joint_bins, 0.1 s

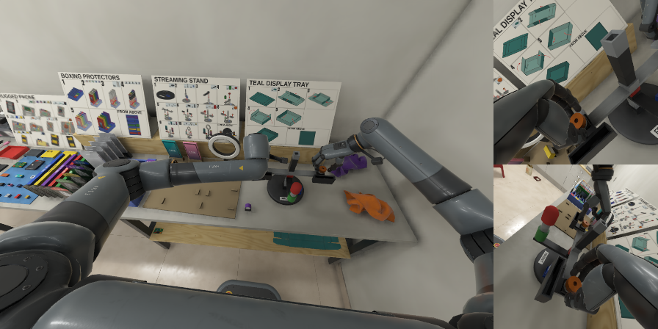R joints 35 58 -32 88 97 -74 -61, 580 -266 179, 1 -1 -100, 14 99 -1, 30, tips 16 24 123, 26 70 124, 6 70 124, -13 41 66. L joints 54 36 -71 104 27 -74 76, 575 -14 179, -1 0 -100, -99 13 1, 31, tips 17 -23 124, 26 -71 124, 6 -70 125, -13 -41 66. Torso joints 757. Head 6 50. Camera 127 8 708, 64 7 -77, 10 -99 0

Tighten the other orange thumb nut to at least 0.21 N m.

140 119 123 111 130 106 98 80 128 128 128 128 128 128 128 128 128 128 128 128 128 115 131 118 125 104 153 83 128 128 128 128 128 128 128 128 128 128 128 128 128 128 128
